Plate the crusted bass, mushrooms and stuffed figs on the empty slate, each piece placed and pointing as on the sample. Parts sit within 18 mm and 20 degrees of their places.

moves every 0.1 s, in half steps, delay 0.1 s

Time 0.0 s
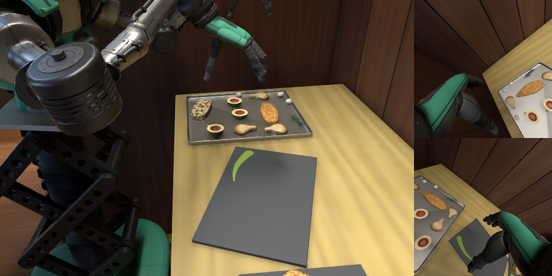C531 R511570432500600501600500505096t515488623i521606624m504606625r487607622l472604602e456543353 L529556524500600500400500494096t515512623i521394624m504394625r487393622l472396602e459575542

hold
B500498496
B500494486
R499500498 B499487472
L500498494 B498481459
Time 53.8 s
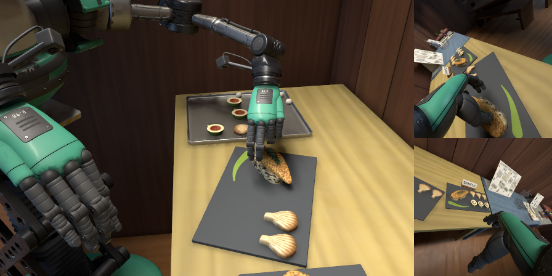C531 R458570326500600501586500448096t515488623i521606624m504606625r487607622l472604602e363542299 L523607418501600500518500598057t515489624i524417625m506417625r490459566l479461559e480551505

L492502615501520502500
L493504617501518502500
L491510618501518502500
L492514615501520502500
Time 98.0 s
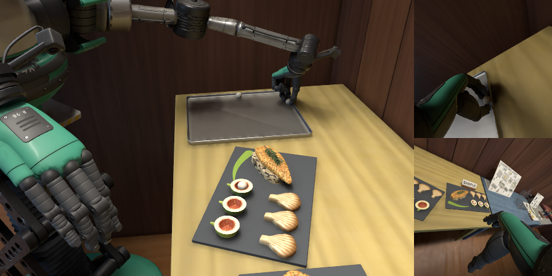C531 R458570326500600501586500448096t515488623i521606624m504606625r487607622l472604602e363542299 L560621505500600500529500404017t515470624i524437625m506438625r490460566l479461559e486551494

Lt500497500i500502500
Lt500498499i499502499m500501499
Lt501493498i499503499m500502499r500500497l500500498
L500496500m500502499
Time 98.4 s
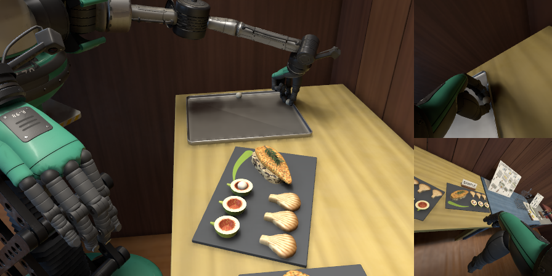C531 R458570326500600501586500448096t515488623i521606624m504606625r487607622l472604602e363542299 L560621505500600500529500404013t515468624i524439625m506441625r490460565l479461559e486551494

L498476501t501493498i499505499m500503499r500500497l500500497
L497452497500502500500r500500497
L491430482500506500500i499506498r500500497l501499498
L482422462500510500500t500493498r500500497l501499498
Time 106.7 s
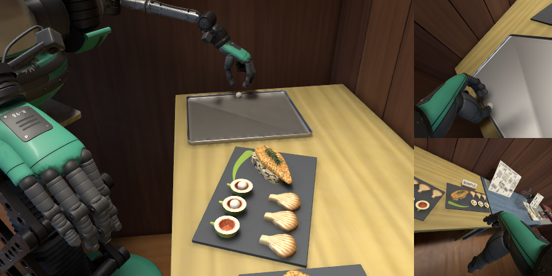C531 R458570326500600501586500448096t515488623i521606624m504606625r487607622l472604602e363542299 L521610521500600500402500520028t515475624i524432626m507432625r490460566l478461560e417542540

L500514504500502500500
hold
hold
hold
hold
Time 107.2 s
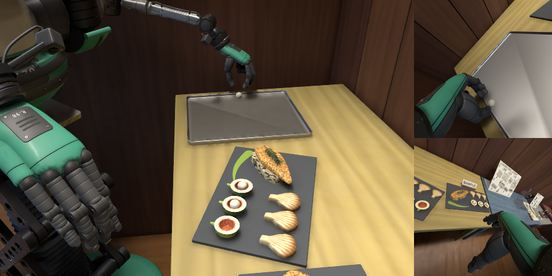C531 R458570326500600501586500448096t515488623i521606624m504606625r487607622l472604602e363542299 L521612523500600500402500522028t515475624i524432626m507432625r490460566l478461560e417543540

L500520500
L503540501
L503542501
L502530499t500498500i500504499m500502500
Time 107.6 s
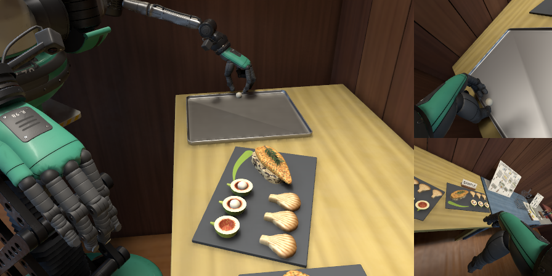C531 R458570326500600501586500448096t515488623i521606624m504606625r487607622l472604602e363542299 L521617523500600500402500522028t515475624i524432626m507432625r490460566l478461560e418543540

L500518500t500492500i500506499m500508500
L500508500t500490500i500505500m500510500e502508499
L500502500t500496500i500503500m500504500
Lt500502500i500504500
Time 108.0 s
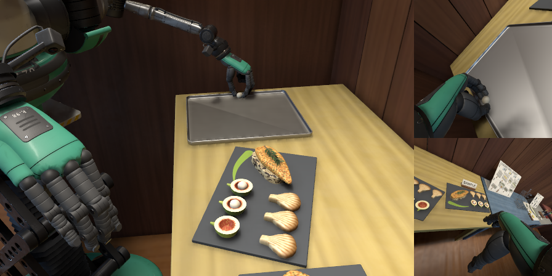C531 R458570326500600501586500448096t515488623i521606624m504606625r487607622l472604602e363542299 L522620523500600500402500522015t515468625i524437625m507439625r490460566l478461560e420544540

Lt500498499i499500500m499502499
Lt501492498i499501500m499504499r500500499l501500499
L498496501r500500497l501500497
L498478501t501492498i500502499
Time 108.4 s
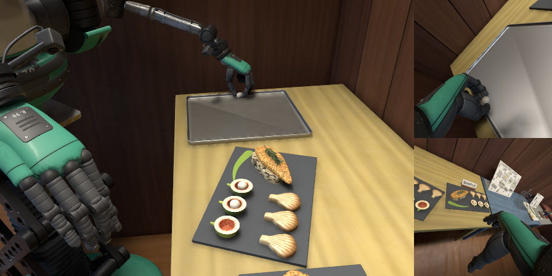C531 R458570326500600501586500448096t515488623i521606624m504606625r487607622l472604602e363542299 L521620523500600500402500522014t515467624i523438626m506439625r490460565l479461558e419544540

L500454496i500504498m500504498r500500497l501500497
L498434475r500500497
L493430451r500500497l500500498e487488501
L489452420t500493498r500500497l500500498e500492500
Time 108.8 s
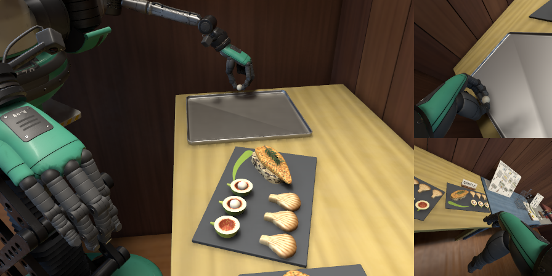C531 R458570326500600501586500448096t515488623i521606624m504606625r487607622l472604602e363542299 L521609518500600500402500522013t515467624i524438625m506440625r490460561l479461555e417542540

L489478397t500491498m500505499l500500498e509498501
L486496385t501490497i499504499m500505498r500499497l500499498e525502498
L486500385l500499498e534500499
L486498385t501490497i499505499m500506498e544504497
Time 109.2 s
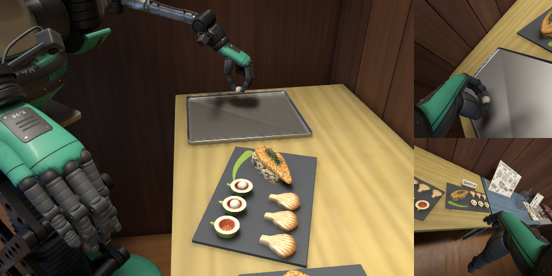C531 R458570326500600501586500448096t515488623i521606624m504606625r487607622l472604602e363543299 L519606499500600500402500522012t515466624i524438625m506440625r490459558l479460553e419542540

L486496385r500499499l500499499e554502495
L484500386e565504491
L486500385e575504487
L488498384r499499499l500499499e587500480
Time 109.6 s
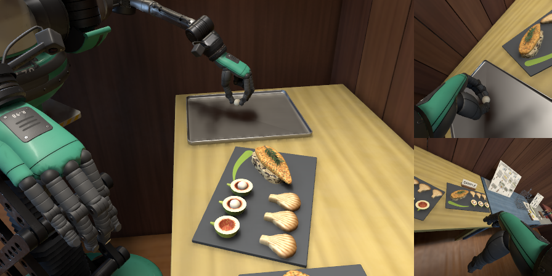C531 R458570326500600501586500448096t515488623i521606624m504606625r487607622l472604602e363542299 L516606475500600500402500522012t515466624i524438625m506440625r490458557l478459551e430542539

L486500385e597494468
L484500386e604488458
L484498386e608484448
L486498385500500500500
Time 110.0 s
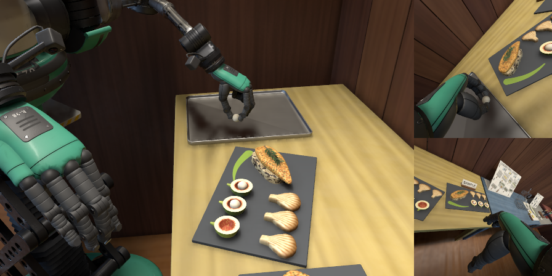C531 R458570326500600500586500448096t515488623i521606624m504606625r487607622l472604602e363542299 L513606451500600500402500522012t515466624i524438625m506440625r490458556l478458551e449541534

L486500385
L487500387e602480410
L487498387e592482396
L487496387e582480392
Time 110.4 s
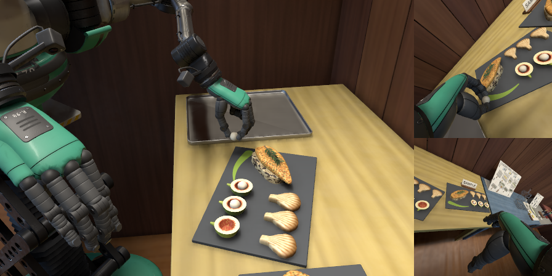C531 R458570326500600500586500448096t515488623i521606624m504606625r487607622l472604602e363542299 L511606424500600500402500522012t515466624i524438625m506440625r490458556l478458551e476537513

L483500384
L486498385t500492498i499504499r500499500
L486498385t500493498i499503499m500505497
L484500386t500494498
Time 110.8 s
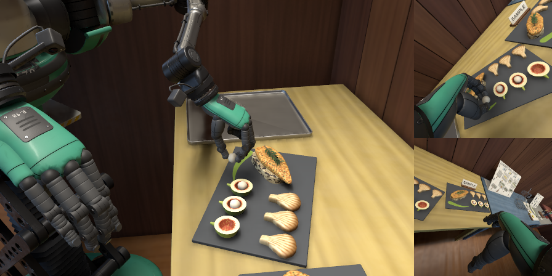C531 R458570326500600500586500448096t515488623i521606624m504606625r487607622l472604602e363543299 L508606403500600500402500522012t515467624i524438625m506440625r490457556l478458551e487535495

L484500386t500493498m500504498e522500379
L484502386499500498500t500491497e512500381
L488502389t500490497i500503499m499505498e502504387
L488504406t500490497i500504499e495510403
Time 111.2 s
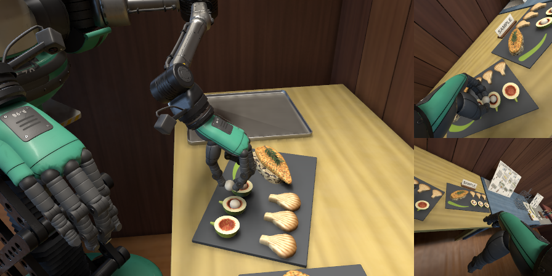C531 R458570326500600500586500448096t515488623i521606624m504606625r487607622l472604602e363542299 L505607377500600500402500522013t514467624i523438625m506440625r490457556l478458551e492536465

L492504426
L494512459
L499514487
L501510502t501492498i499503499
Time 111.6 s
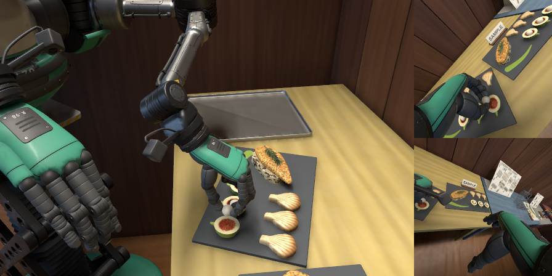C531 R458570326500600501586500448096t515488623i521606624m504606625r487607622l472604602e363542299 L504609366500600500402500522012t514467624i524439625m506440625r490457556l478458551e491538454

Lt501494498i499502499m500504498
hold
Ll500500501
L500502500t500493499
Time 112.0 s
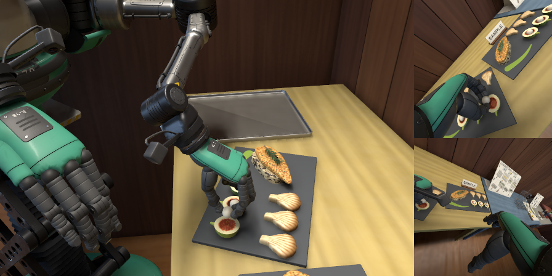C531 R458570326500600501586500448096t515488623i521606624m504606625r487607622l472604602e363542299 L504610367500600499402500522013t514467624i523439625m506440624r490457556l478458551e491538455

L499512503
L499522503
L499526503
L500522500t500495498i500502500m500503499
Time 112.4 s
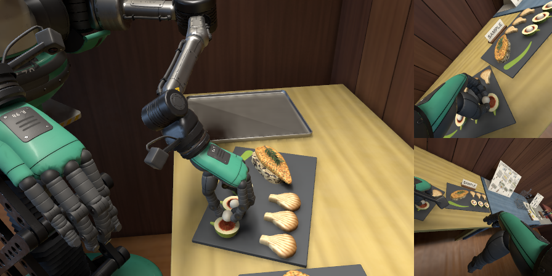C531 R458570326500600501586500448096t515488623i521606624m504606625r487607622l472604602e363542299 L504613367500600500402500522013t514467624i523439625m506440624r490457556l478458551e491540454

L500516500t500498500i500501500m500501500
L500508500t500501500i500499500m500499500
Lt500501500m500499500
Lt500502500i500498500m500498500
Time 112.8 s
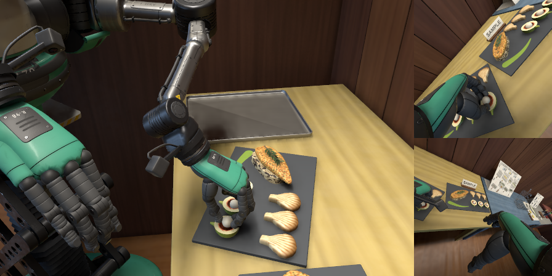C531 R458570326500600501586500448096t515488623i521606624m504606625r487607622l472604602e363542299 L504616367500600500402500522015t514469625i524438625m506439625r490457556l478458551e491541454

Lt500502500i500497500m500498500
Lt500506500i500494500m500495500r500501501l500501501
Lt501505500i500496500m500495500r500500503
Lm500496500r500501504l501501503
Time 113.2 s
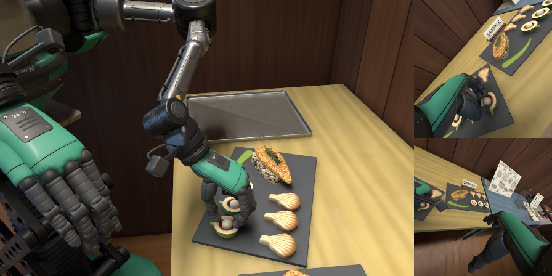C531 R458570326500600501586500448096t515488623i521606624m504606625r487607622l472604602e363542299 L504616367500600499402500522025t514474625i524432625m506434625r490457558l477459552e491541454

Lr500501503l501502506
L500486500r500503504
L500464500r500502504l500500503e501478502
L500436500r500501505l501500502e501464504
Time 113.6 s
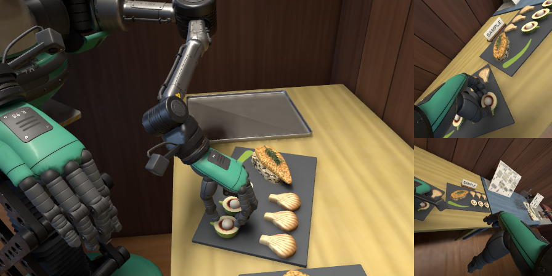C531 R458570326500600501586500448096t515488623i521606624m504606625r487607622l472604602e363542299 L504613367500600499402500521027t515475625i524432625m506432625r490460563l478461558e491540454

L498412501m501499501r500500502e501456508
L493400505t500506500i500494501m501493501r500500502
L488396513t500512500i500488501m500488500
L472422533t500516500i500484500m500484500
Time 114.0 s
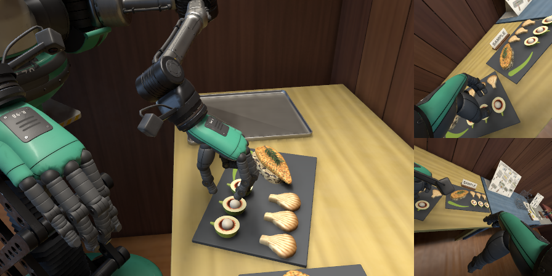C531 R458570326500600501586500448096t515488623i521606624m504606625r487607622l472604602e363542299 L503596368500600499402500522035t515478625i524428626m507428626r490460566l479461559e492533457

L452458558t500515500i500485500m500485500e502476547
L443488568503500501500e501484551
L449500561
L466502539
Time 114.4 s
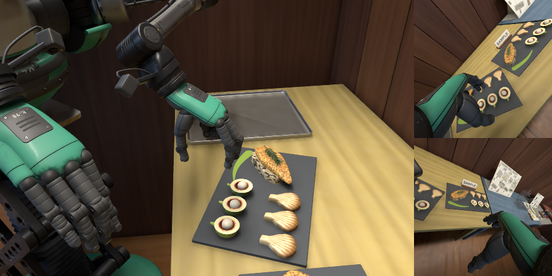C531 R458570326500600501586500448096t515488623i521606624m504606625r487607622l472604602e363542299 L493587380501600499402501522069t515495625i524411626m507411626r490460566l479461559e492527468

L484504519
hold
hold
hold
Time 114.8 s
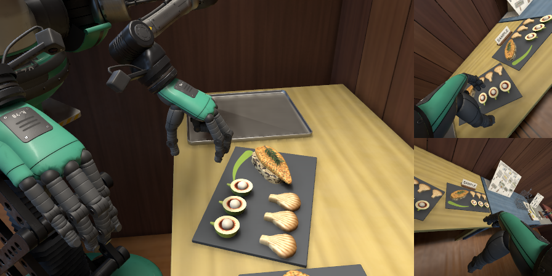C531 R458570326500600501586500448096t515488623i521606624m504606625r487607622l472604602e363542299 L491588382500600500402500522069t515495625i524411626m507411626r490460566l479461559e492527469

hold
hold
hold
hold
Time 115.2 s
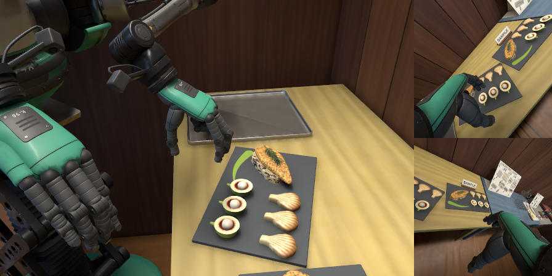C531 R458570326500600501586500448096t515488623i521606624m504606625r487607622l472604602e363542299 L491588382500600500402500522069t515495625i524411626m507411626r490460566l479461559e492527469

hold
hold
hold
hold
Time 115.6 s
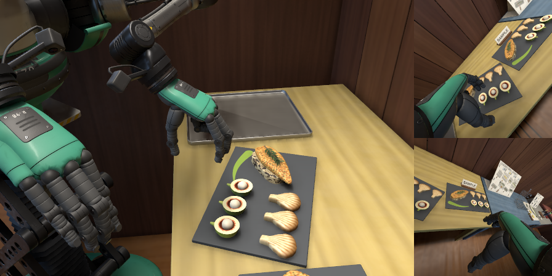C531 R458570326500600501586500448096t515488623i521606624m504606625r487607622l472604602e363542299 L491588382500600500402500522069t515495625i524411626m507411626r490460566l479461559e492527469

done
